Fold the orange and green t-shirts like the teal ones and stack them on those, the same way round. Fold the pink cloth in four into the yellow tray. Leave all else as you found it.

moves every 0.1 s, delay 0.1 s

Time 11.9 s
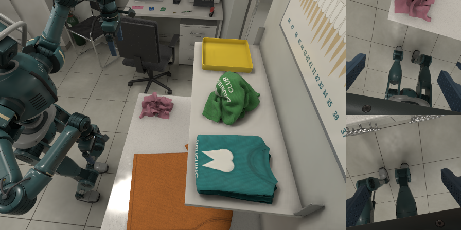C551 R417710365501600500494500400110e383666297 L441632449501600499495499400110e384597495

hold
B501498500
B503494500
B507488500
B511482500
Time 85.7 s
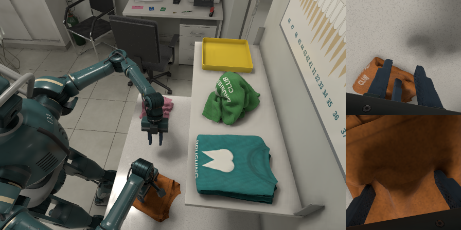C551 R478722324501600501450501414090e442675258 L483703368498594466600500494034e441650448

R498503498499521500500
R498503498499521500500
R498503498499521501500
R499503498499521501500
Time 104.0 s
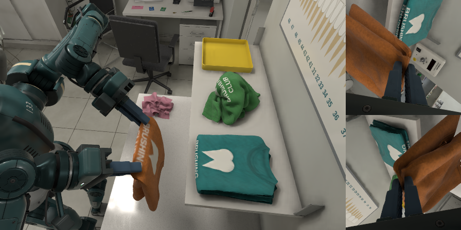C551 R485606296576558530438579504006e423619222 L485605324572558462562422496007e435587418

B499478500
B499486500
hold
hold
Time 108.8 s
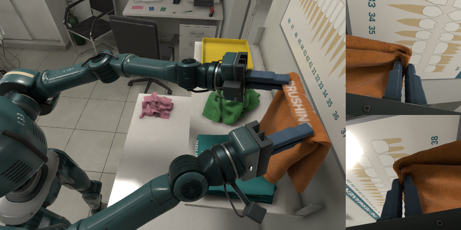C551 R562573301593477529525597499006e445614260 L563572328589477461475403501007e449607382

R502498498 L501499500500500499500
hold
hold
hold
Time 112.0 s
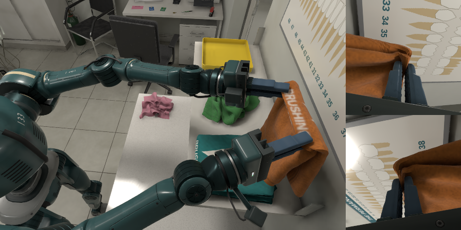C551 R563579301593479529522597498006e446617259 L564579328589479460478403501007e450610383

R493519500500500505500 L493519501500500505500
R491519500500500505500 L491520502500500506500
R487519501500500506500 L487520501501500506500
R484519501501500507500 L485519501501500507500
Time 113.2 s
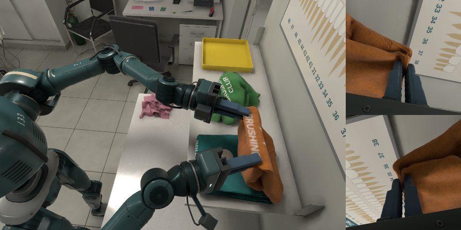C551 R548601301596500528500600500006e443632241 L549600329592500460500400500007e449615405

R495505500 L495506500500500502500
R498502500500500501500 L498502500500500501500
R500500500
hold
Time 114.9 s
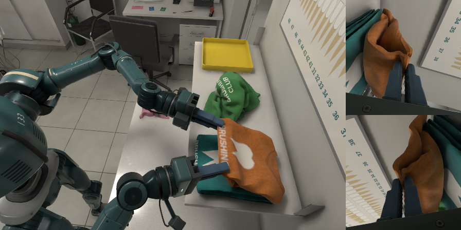C551 R534614302595511529488599501006e438639232 L535614330591512460512401499007e446619415

R484515501 L484515502500500501500
R484515501 L484514501
R484515501 L484514501
R485513501500500500500 L484513501
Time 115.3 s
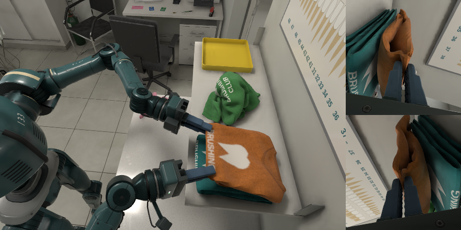C551 R527621303595513529486599501006e436643229 L528620330591513460514401499007e444623419

R485512502 L485512501500500499500
R486511502500500499500 L486510501
R487509501500500498500 L487510500500500498500
R489507501500500498500e495496492 L488507497e501527501
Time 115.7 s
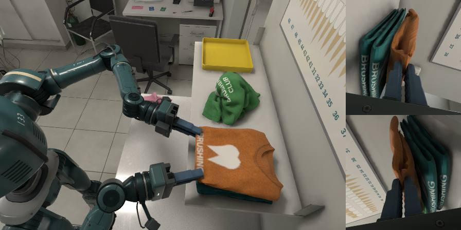C551 R521626303595512529487599501006e434647226 L522625331591512460513401499007e443626422

R492505500e495488490 L492506500500500499500e502544497
R496502500e497490493 L496504502e500536497
R498501501
hold
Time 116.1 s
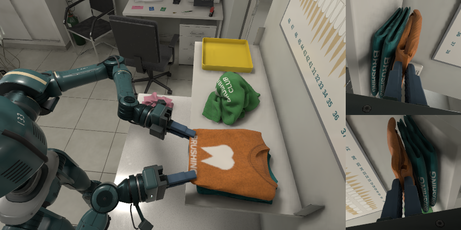C551 R518628303595510529489599501006e432645223 L518628331591511460511401499007e443639422

L500500500
hold
R500501500 Le500506499
L500501501e500512497
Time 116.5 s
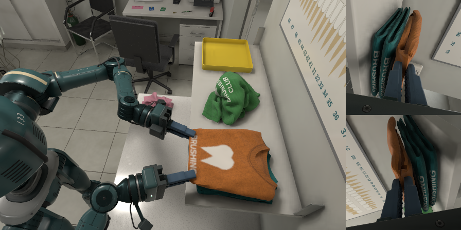C551 R518628304595510529489599501006e432645223 L518628331591510460511401499007e443640422

L500501501e500510497
hold
hold
hold
R500502500500500503500 L500502501500500503500
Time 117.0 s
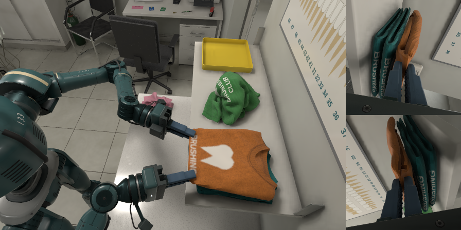C551 R518628304595510529489599501006e432645223 L518628331591510460511401499007e443643421

R500503500500500506500 L499503501501500506500
R499504500500500508500 L499504501501499508500
R499504501500500508510 L499504501501499508503
R499502501500500505504 L499502500500500505500
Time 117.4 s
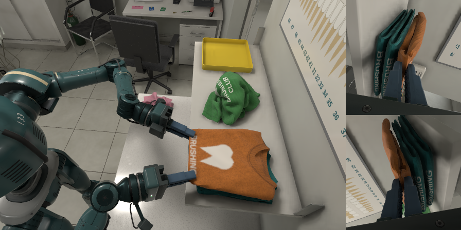C551 R517629304594517529482598501006e432643224 L518629331590517461518402499007e443641421

R499501501500500503506 L499500500500500503510
R498500500 L499499500
R499498500500500501517 L499499500500500501510
R499498500 L499499500
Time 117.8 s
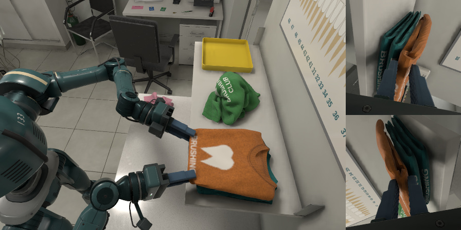C551 R517630304593522529477597501015e433642224 L518629332589522461523403499019e444640421

R497498501 L497498500
R490497501500500502500 L490496501500500502500
R483495501501500504504 L483494501500500504504
R479493501501500505500 L479493501500500505500
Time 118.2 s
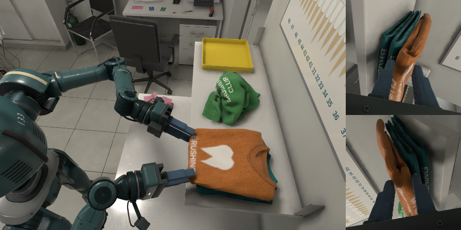C551 R515629304593523529475597501028e433641224 L516629332589523461525403499028e444639421

R479493501500500505500 L479493501501500505500
R480492501500500505500 L480493502501500505500
R481493502500500505500 L481493501500500505500
R487496502 L487496501
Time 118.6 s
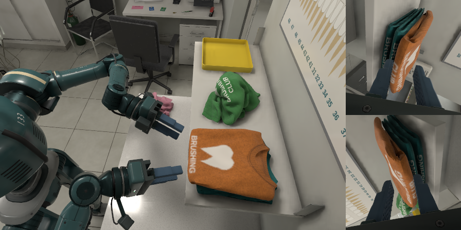C551 R507626304591530529469595502032e432637222 L507625332587530461531405498032e443636423

R495499501500500501503 L495499500500500501503
hold
hold
hold
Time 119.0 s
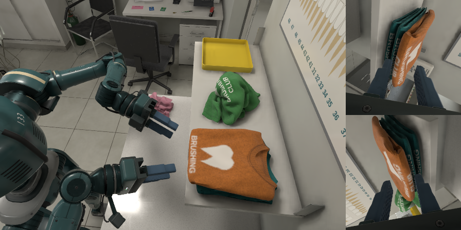C551 R503625305590532529466594502035e432636222 L504625332586532461534406498035e443635423

hold
L503494505501498502506
L506488511502496505517
L509483516503494507500
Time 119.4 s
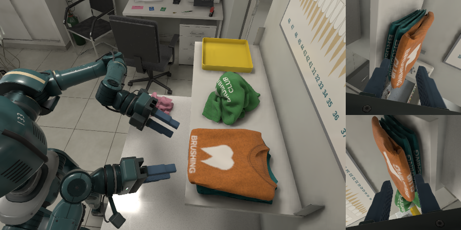C551 R503625305590532529466594502035e432636222 L504624333586533462535406498041e443634423

L511483519504493508514
L512484521505492508500
L514486522505491509517
L516490524505492510500
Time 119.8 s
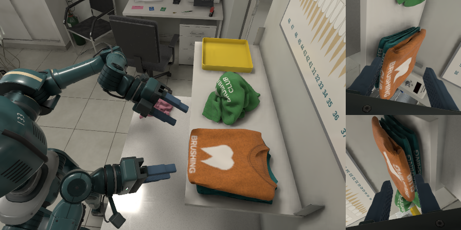C551 R503625305590532529466594502035e432636222 L509616342585546474546412497068e444626421

L517494525505493510518
L517498525505493510500
L518499524505494509516
L518500523505495508500
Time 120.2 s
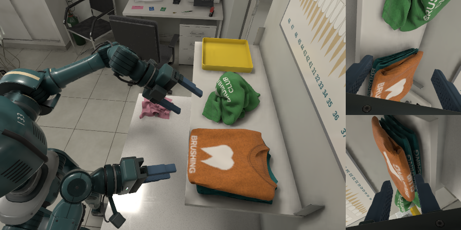C551 R503625305590532529466594502035e432636222 L516614352579559486559420496095e444620419

L518500522504496508511
L516501519503496507500
L513500515503497505500
L508501508502498503500
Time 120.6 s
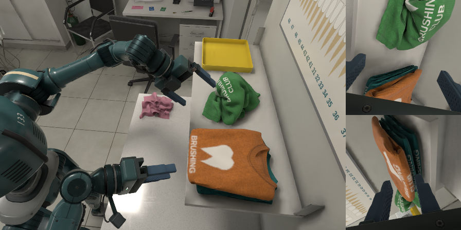C551 R503625305590532529466594502035e432636222 L524614361573568494568427496110e445617416

L503500503
hold
hold
B500502500
B500506500
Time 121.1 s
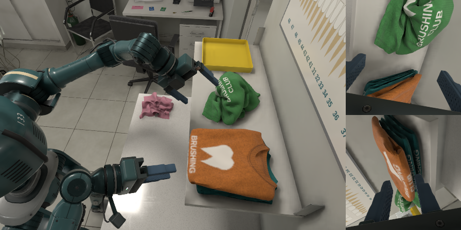C551 R503625305590532529466594502035e432636222 L525614362572570496569428496110e445616414

B500511500
B500518500
B500524500
B500528500
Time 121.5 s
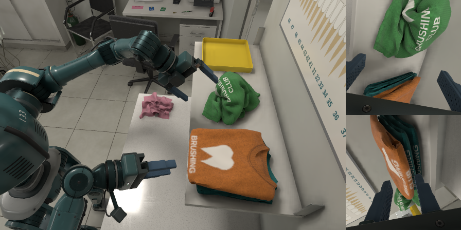C551 R503625307590532529466594502035e432636226 L525614365572569496569428496110e445616419

B500532500
B500535500
B500536499
B500537499
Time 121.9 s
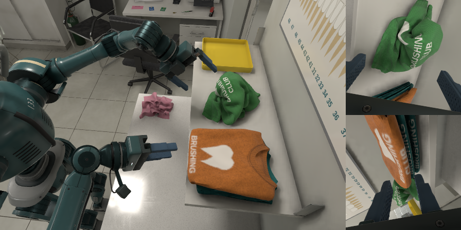C551 R504625322590532529466594502035e433636239 L526614379572569496569428496110e446616432

B500537500
B500535500
B500532500
B500528500
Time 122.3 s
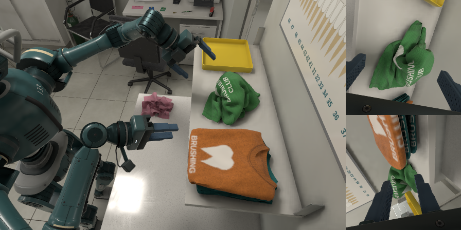C551 R505625337590532529466594502035e433636254 L527614394572569496569428496110e447616447

B500524500
B500519500
B500513500
B500507500
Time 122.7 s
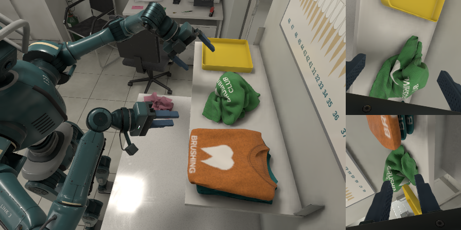C551 R505625347590532529466594502035e434636265 L527614404572569496569428496110e448616457

hold
hold
hold
hold
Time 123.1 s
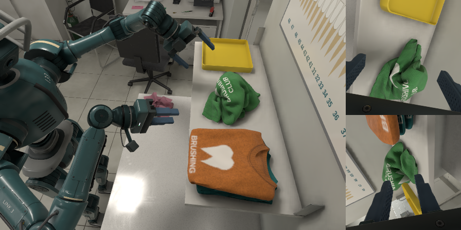C551 R505625349590532529466594502035e434636266 L527614406572569496569428496110e448616459

L499500501500500500495
R500498501497499501500 L494500505
R500496502493498502500 L489499510500500500491
R500494503490498503500 L485499514
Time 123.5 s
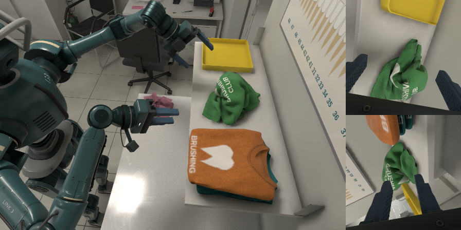C551 R506625349590533529465594500035e434636267 L526614407572569496569428495105e447616460

R501494504489497503500 L483499515500500500493
R502494504488497503500 L482499515
R502495504487497504503 L481499516500500500492
R503495505486497504500 L480498517
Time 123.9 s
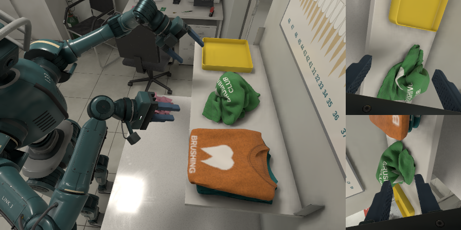C551 R506623350588540527463592487035e436630270 L520614412572569496569428495093e444617467

R504495506486496505500 L479499518500500501492
R505496507485496505500 L479499517
R506497508484496505504 L480499515500500500493
R507498509483496505500 L480499514499501500500
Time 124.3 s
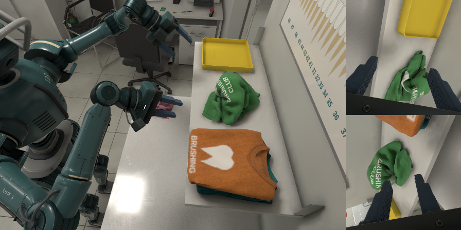C551 R508621353583551521458583464038e439622275 L511613420572569496569428495077e439618475

R507499509483496505500 L481500513498502499500
R508500510483496505500 L482500511496505498500
R509500510483495505500 L482499509494507497497
R510500511483495504500 L483499508493508496500
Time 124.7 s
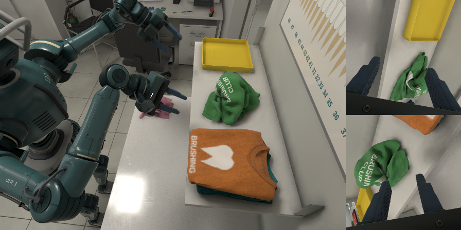C551 R511620357579561512455569442039e442615285 L503613425573568491567426495069e432621483

R510501512483494503500 L483499508493508496500
R512504513483493502500 L484499507494509496500
R515504514484492502500 L484498507494509496500
R517506515484492502500 L485499506494508496500
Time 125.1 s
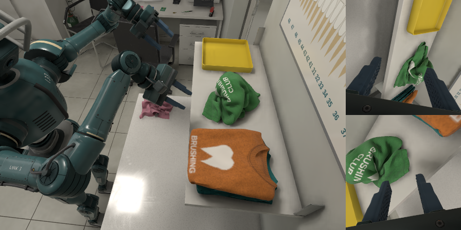C551 R514621361575566503458552426039e444610295 L496612428575562478563422495066e423626492

R518508515485492502500 L486499506494507497496
R519509516485493501500 L487499504494507497500
R520510516486493501500 L488499503494508496500
R520510516487493501500 L490500503494507497500
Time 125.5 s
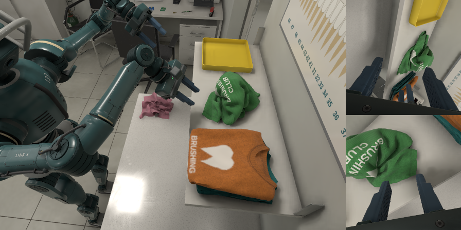C551 R521623367573568496466532412039e446608308 L490612431575556465558419495062e412629498

R520511515488493501500 L491499503494507497500
R519511515488494501500 L492499501495506497500
R518511514489495501500 L492499500496505497497
R516509513491495501500 L493499500496505498500
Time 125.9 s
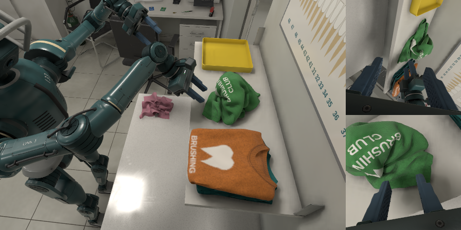C551 R531628374573568489475511404039e446609322 L485611432574547452552415496062e403631502

R514508510492496501500 L495498500497504498500
R508505506
L499500499499501500500
hold
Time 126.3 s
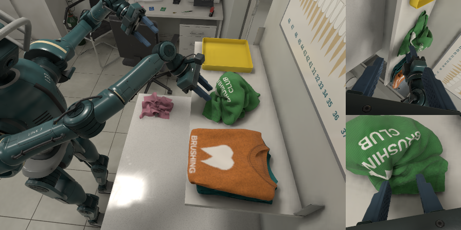C551 R536632379573567485480500402039e444611334 L483611432572543446550413497059e398631503

hold
hold
hold
R501503502
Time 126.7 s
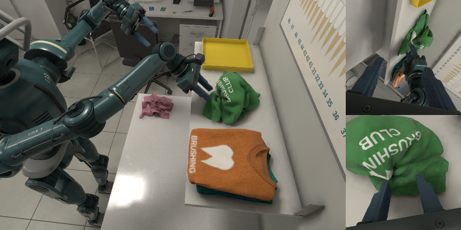C551 R536632379573567485480500402039e444611334 L483611432572543446550414498059e398631503

R502507503
R503512505
R504514506499500500497
R504515507499500500497
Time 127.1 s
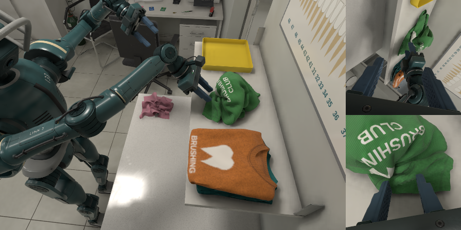C551 R537635380573567485480500402039e444613336 L483611432572543446550414498059e398631503

R504514507
R503513505
R502509504
R501505502
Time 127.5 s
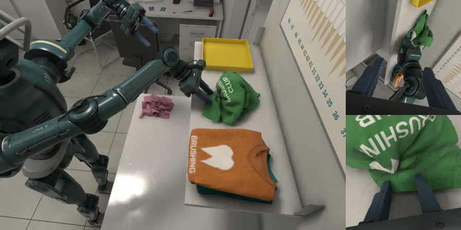C551 R538641383573567485480500402036e443616341 L483611432572543446550414498059e398631503

hold
hold
R500502501
hold
R500503501
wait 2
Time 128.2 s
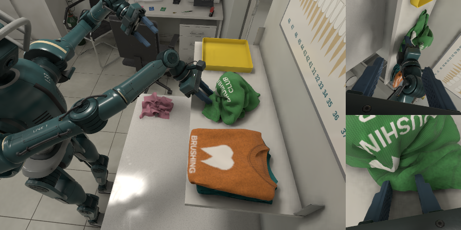C551 R538641383573566485480499402036e443617342 L483611432572543446550414498059e398631503

R501503500501500500495
hold
hold
hold
R500503501501499501495
